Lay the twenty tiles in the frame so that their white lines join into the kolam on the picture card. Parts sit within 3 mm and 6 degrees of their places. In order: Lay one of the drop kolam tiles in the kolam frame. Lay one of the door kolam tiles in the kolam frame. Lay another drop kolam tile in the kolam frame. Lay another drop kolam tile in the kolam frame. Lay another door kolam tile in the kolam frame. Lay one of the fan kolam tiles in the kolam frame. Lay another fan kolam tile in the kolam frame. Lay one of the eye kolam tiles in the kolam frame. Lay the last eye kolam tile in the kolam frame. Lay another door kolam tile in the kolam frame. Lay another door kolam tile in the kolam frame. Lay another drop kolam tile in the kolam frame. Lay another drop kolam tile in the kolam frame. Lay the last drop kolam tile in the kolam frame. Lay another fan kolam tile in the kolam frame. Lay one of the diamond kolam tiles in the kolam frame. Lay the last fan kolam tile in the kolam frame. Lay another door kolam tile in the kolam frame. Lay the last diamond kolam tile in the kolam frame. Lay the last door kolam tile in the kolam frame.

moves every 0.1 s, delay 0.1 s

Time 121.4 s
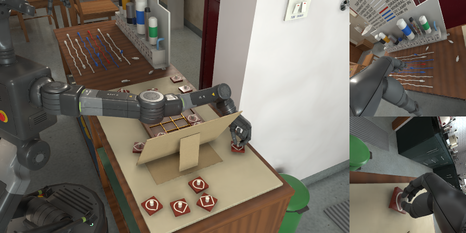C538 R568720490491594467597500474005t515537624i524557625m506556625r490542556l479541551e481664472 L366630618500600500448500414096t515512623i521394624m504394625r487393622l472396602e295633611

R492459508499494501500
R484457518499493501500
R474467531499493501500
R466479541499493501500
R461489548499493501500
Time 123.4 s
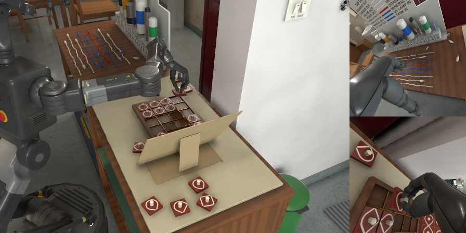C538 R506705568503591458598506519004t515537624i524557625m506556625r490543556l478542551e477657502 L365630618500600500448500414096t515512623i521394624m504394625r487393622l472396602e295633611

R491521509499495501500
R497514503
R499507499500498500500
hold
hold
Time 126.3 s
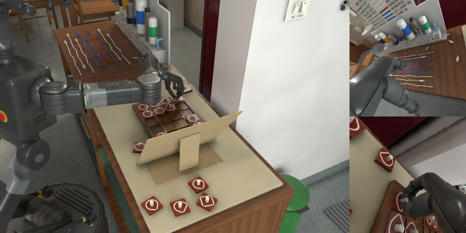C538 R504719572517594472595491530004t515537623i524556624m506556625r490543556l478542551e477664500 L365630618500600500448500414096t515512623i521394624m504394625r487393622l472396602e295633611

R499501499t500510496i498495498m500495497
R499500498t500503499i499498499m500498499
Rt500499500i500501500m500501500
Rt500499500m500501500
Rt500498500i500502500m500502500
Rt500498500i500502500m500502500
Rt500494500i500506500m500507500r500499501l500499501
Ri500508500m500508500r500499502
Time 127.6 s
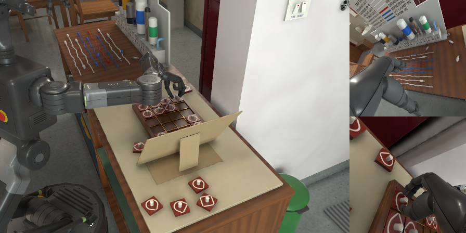C538 R504718572517595474594492533022t515528624i524566626m506566625r490541561l479540556e478664497 L366630618500600500448500414096t515512623i521394624m504394625r487393622l472396602e295633611

R515481530509484507500r500501503l500500502e500492502
R519488538509484508500e498497510
R519495541508484508500r500500501e495502517
R519501542508484508500e493506523
R518503538508484508500e492507524
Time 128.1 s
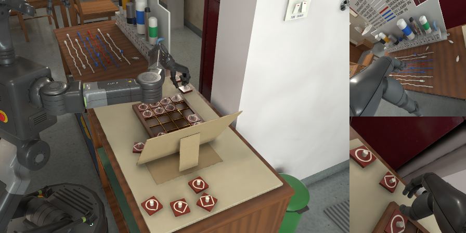C538 R510711586510599489584497554023t515528625i524566626m506566625r490540566l478539559e478661498 L366630618500600500448500414096t515512623i521394624m504394625r487393622l472396602e295633611

R515506530507486507500
R510506520506490505500
R504504509504495503500
R500501502502498501500
hold
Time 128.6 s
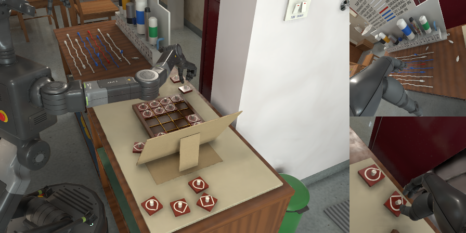C538 R516714600500600500572500569023t515528625i524566626m506566625r490540566l478539559e475664507 L366630618500600500448500414096t515512623i521394624m504394625r487393622l472396602e295633611

hold
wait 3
R499499500
hold
hold
R499504500
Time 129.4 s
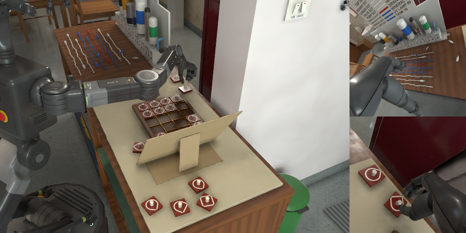C538 R516714600500600500572500570023t515528625i524566626m506566625r490540566l478539559e475664507 L365630618500600500448500414096t515512623i521394624m504394625r487393622l472396602e295633611

R499510500t500501500i500498500m500498500
R499515500t500505499r500500499
R500516500t500503500i500497500r499500500
R500513499r499500500
R499509499500500500500t500506498i499496499m500497499r500500499l501500499
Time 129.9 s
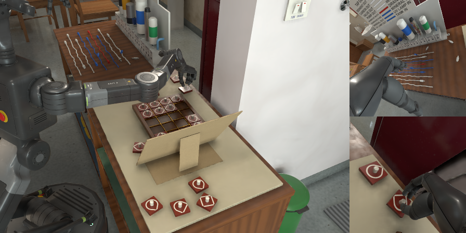C538 R516720600500600500572500570017t515531624i524563626m506564625r490540566l478539559e474667507 L366630618500600500448500414096t515512623i521394624m504394625r487393622l472396602e295633611

R499505499t500504500i500495500m500496500r501500500l501500500
R499503500t500504500i500495500
R499502500i500496500m500497501r500500501l500500501
R499501500t500497500i500494499m500496500
R499501499i500496500m500495500
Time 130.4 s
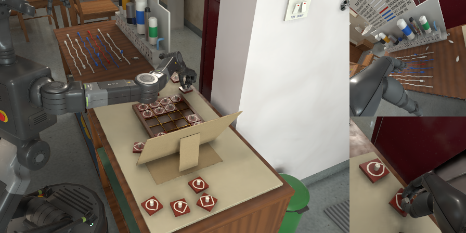C538 R516723600500600500572500570008t515535624i524557625m506560625r490540566l479539560e474668508 L365630618500600500448500414096t515512623i521394624m504394625r487393622l472396602e295633611

Rt500505498i500499499m500499499
Rt501513497i499497498m500497498r500500497l500500498
Rt502519494i498494497m499495496
R499498499t501515495i498493497m499493496r500500497l501500497
R499496499499500499500i498492497m499492496r500500497l501501497
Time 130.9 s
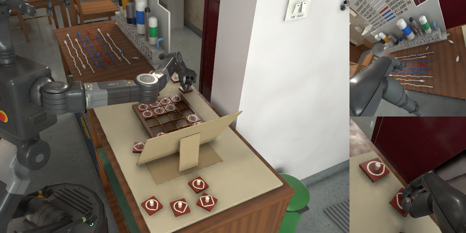C538 R516723600500600500572500570004t516538623i523555625m506558624r490540564l479539558e474669508 L366630618500600500448500414096t515512623i521394624m504394625r487393622l472396602e295633611

R499492499499499497500r500500497
R498485500498497493500r500500497l500500498
R497477500497495489500r500500497l500500498
R493469497496492486500e504483491
R489462491495489486500r500501497l500501498
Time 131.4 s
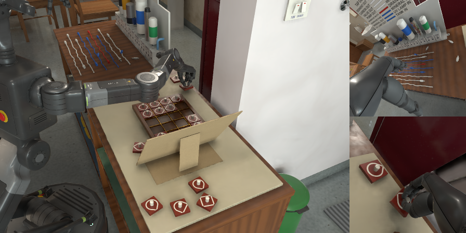C538 R516717600510599497568495573003t515538623i523555624m505558624r490540559l479540554e475667507 L366630618500600500448500414096t515512623i521394624m504394625r487393622l472396602e295633611

R481465481495486487500
R470475472495483490500
R463488463496482492500r500501499l500501498
R460493459496481495500
R463495456496480497500e506495449
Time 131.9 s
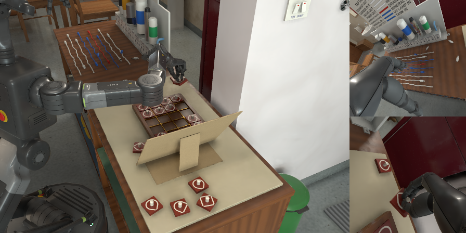C538 R505705588530595496546489588003t515538623i523555624m505558624r490541557l478541552e479660492 L365630618500600500448500414096t515512623i521394624m504394625r487393622l472396602e295633611

R467493454496479499500t500513496r499501499e503494447
R477489451496479501500e499494444
R489483448496479503500e495495443
R504477449496480505500
R515476451496480507500
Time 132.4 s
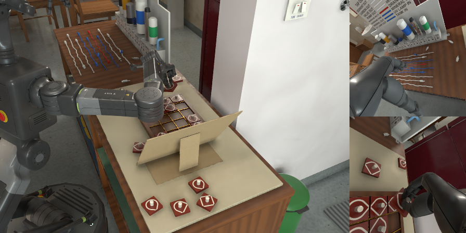C538 R494700566532595501514494599003t515538624i523554624m505558624r490542556l478542551e480658466 L366630618500600500448500414096t515512623i521394624m504394625r487393622l472396602e295633611

R525475456495481509500
R531477458495481510500
R533482458495481510500
R533490456495482511500
R526503456494483511500
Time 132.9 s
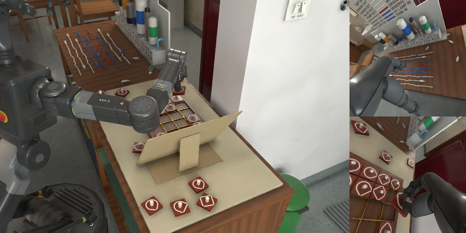C538 R507691545518598501482502598003t515538624i523554624m505558624r490542556l478542551e477657451 L366630618500600500448500414096t515512623i521394624m504394625r487393622l472396602e295633611

R516519458493484511500
R504532464493484511500
R494539472493484511500
R490538481494484510500
R490534489495483507500
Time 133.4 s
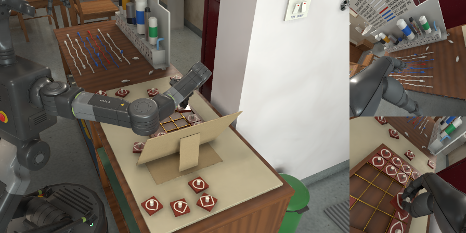C538 R511704527500600493456506590003t515538624i523554624m505558624r490542556l478542551e477659450 L366630618500600500448500414096t515512623i521394624m504394625r487393622l472396602e295633611

R494525494497486505500e504502514
R496517498498489503500
R499508499499494501500
hold
hold
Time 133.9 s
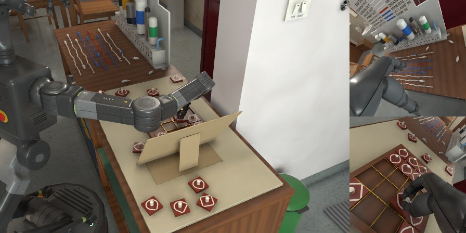C538 R509714525495599488440506579003t515538624i523554624m505558624r490542556l478542551e479660456 L366630618500600500448500414096t515512623i521394624m504394625r487393622l472396602e295633611

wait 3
R498498500
hold
R499498500
Rt500513495i499494498r500501500
R499498500
hold
hold
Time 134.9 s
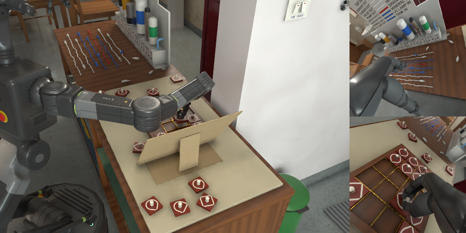C538 R509714525495599488440506580003t514538624i523554624m505558624r490543556l478542551e479660456 L366630618500600500448500414096t515512623i521394624m504394625r487393622l472396602e295633611

R499503499500497500500
R499507499500495500500
R499509499
R500507500
R500504503
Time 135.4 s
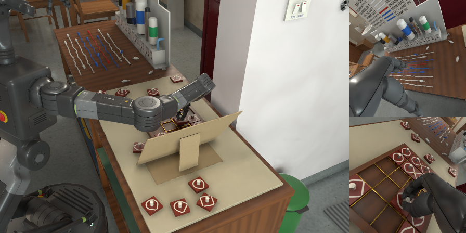C538 R509716525495599488436506577003t514538624i523554624m505558624r490543556l478542551e479661457 L366630618500600500448500414096t515512623i521394624m504394625r487393622l472396602e295633611

R501502506501500500500
R500502505503500499500
R499503500506500498500
R498504498509500496500
R498505497509500496500
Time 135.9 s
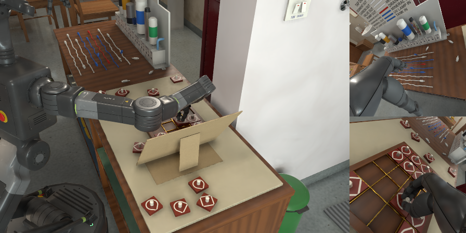C538 R510719526496600491436504577003t514537624i523553624m505558624r490543556l478542551e479662457 L366630618500600500448500414096t515512623i521394624m504394625r487393622l472396602e295633611

R498503498
hold
R499500500501500500500
hold
Rt500514495i499496498m500494498
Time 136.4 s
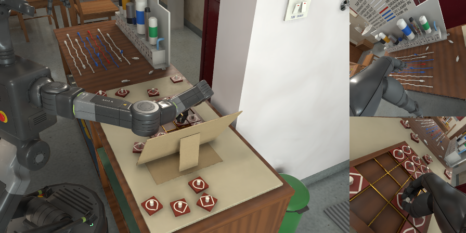C538 R510720525500600499436500577003t514537624i523553624m505558624r490543556l478542551e478662453 L366630618500600500448500414096t515512623i521394624m504394625r487393622l472396602e295633611

hold
R499499500t500507498i499498499m500497499
R498499499t500499500i500499500m500499500
Ri500501500m500501500
Rt500498500i500501500m500501500
R499499499t500498500i500503500m500502499
Rt500497500i500503500m500503499
Rt500493500i500510500m500507500r500499502l500499503
Rt501491501i500509501m501507501r500498506
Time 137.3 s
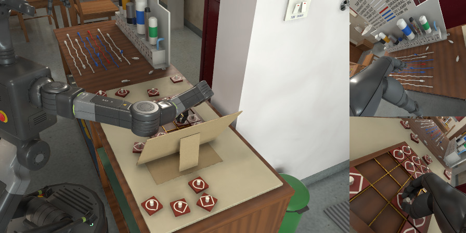C538 R509720525499600500436500577009t514535624i524557624m505561624r490543556l478542551e478662452 L366630618500600500448500414096t515512623i521394624m504394625r487393622l472396602e295633611

Rt501491501m501503501r500499505l501498506
R499496500499499501500l500499503
R499491500497497502500t501495500r500500502l500500503
R499485508496499504500t500499500r500500502l500500502
R499481519494504506500t500502500r500500502
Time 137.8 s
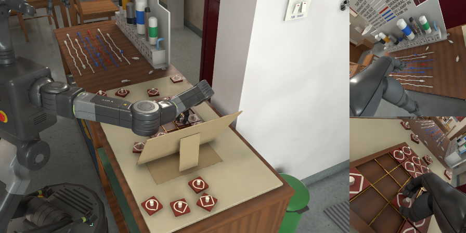C538 R509719525498600498435500576026t515525624i524565625m506566625r490541562l478540556e478662454 L366630618500600500448500414096t515512623i521394624m504394625r487393622l472396602e295633611

R498483534496510506500t500504500r500500502
R496490548499515503500r500500502l501500501
R495495557502519500500e504498524
R495496561503520498500r500499501
R496495561504520496500r500499501l500499501
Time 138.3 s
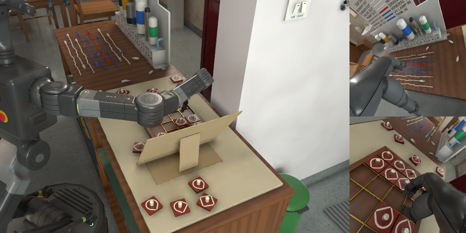C538 R508714542491599495449499586023t516528624i524565625m506566625r490541565l479540559e480662466 L366630618500600500448500414096t515512623i521394624m504394625r487393622l472396602e295633611

R495497561505520495500
R495498561505520495500
R495500562504520495500
R496500562504519494500e499495537
R496500563503520493500e496492541
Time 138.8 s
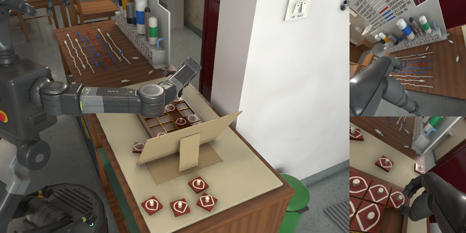C538 R507713572496600503480496598023t516528624i524565625m506566625r490540566l478539560e481662479 L366630618500600500448500414096t515512623i521394624m504394625r487393622l472396602e295633611

R496499562503520492500e494490545
R495499563502520491500
R495500562500518490500
R495498563498517488500
R494498560496515486500
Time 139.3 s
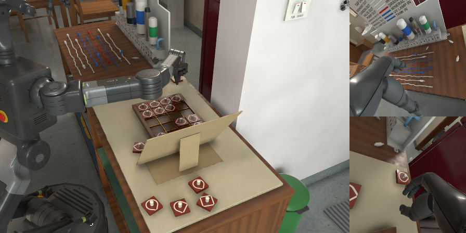C538 R505714602509599505511494599023t515528624i524565625m506566625r490540566l478539560e477658501 L366630618500600500448500414096t515512623i521394624m504394625r487393622l472396602e295633611

R494497553493511484500
R495498540492507485500
R496499527494504488500
R497500514496502492500
R499500505
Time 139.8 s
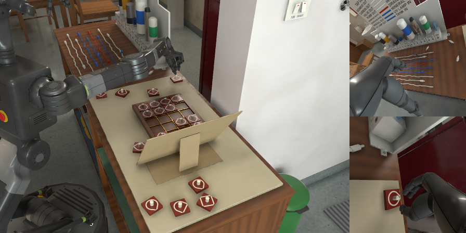C538 R504713625530595492526500596023t515528624i524565625m506566625r490540566l478539560e460657530 L365630619500600500448500414096t515512623i521394624m504394625r487393622l472396602e295633611

hold
hold
hold
hold
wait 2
R500499497
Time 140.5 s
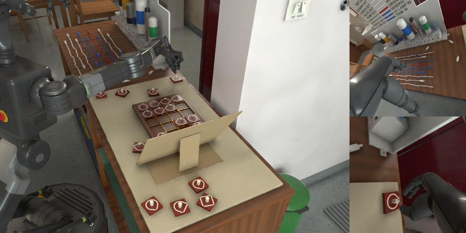C538 R504714626533594491527500596023t515528624i524565625m506566625r490540566l478539560e458658533 L365630618500600500448500414096t515512623i521394624m504394625r487393622l472396602e295633611

hold
hold
hold
R499504499
R499509499t500502500i500499500m500498500
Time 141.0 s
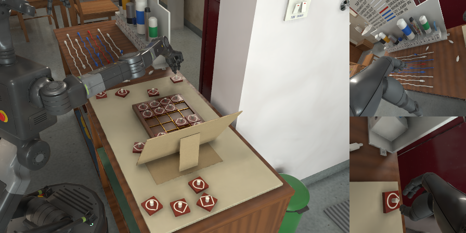C538 R504714626533594491527500596023t515528624i524565625m506566625r490540566l478539560e458658533 L365630618500600500448500414096t515512623i521394624m504394625r487393622l472396602e295633611

R499515499t500504499i500498499
R500516499t499501500i500498500
R500514499t500501500i500499500
R499509499t500506499i500498500m500497499r500500498l501501498
R499505498t500503500i500497500m500495500r500500501l501500500
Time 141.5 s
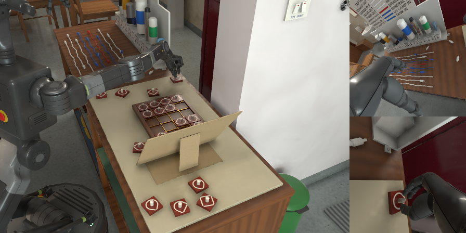C538 R504721626533594491527500596018t515530624i524564625m506564625r490540566l478539560e457661534 L365630618500600500448500414096t515512623i521394624m504394625r487393622l472396602e295633611

R499502498t500503500i500496500r500500501
R500502498t500501501i500496501m500496501r500500501l500500501
R500502499t500502500i500496500m500496500
Rt500503500i500495500m500495500
Rt500499500i500494500m500499500
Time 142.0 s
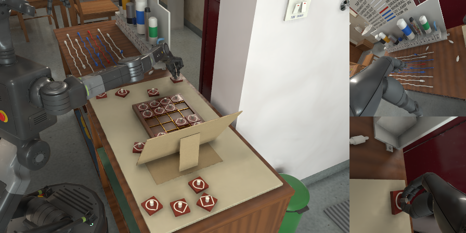C538 R504723626533594491527500596009t515534624i524558626m506558625r490540566l479539560e457663534 L365630618500600500448500414096t515512623i521394624m504394625r487393622l472396602e295633611

Rt500503499i500498499m500499499
Rt501510497i499497498m500496498r500500498l500500498
Rt501517495i498495497m499493497r500500497
R499499498t501513496i499496498m499495497r500500497l501500497
R499498498i499495498m499494497r500500497
